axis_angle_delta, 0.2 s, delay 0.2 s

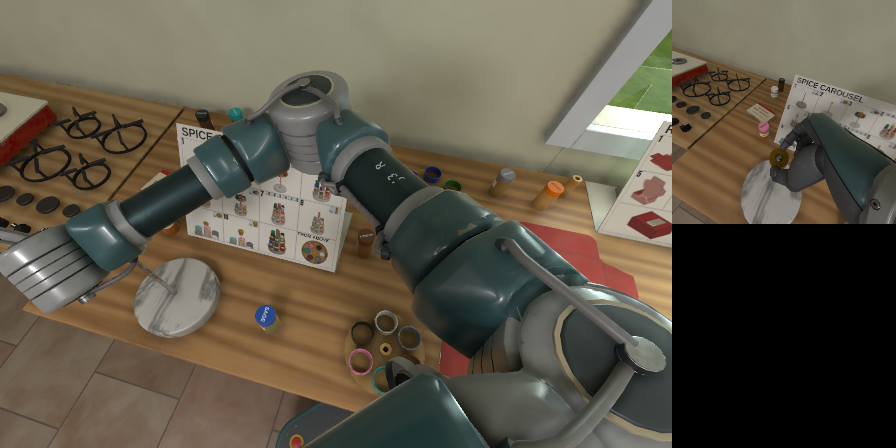R 522 172 281, 30 37 -88, 78 -63 0, 16, tips 16 24 124, 15 66 125, 7 44 66, -10 42 59, -22 41 53. Base. Head -29 57. Camera 115 -34 743, 47 -26 -84, -48 -88 0

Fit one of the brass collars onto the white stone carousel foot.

position: 0.0 -0.1 -3.4; rotation: 0.67 -0.74 -0.01 0.1; gripper: 0.1; thumb: 0.0 0.6 -0.1; index: 0.0 -0.6 -0.1; middle: 0.0 0.0 0.0; ring: 0.0 0.0 0.0; little: 0.0 -0.1 0.1
base: 0.0 0.0 0.0
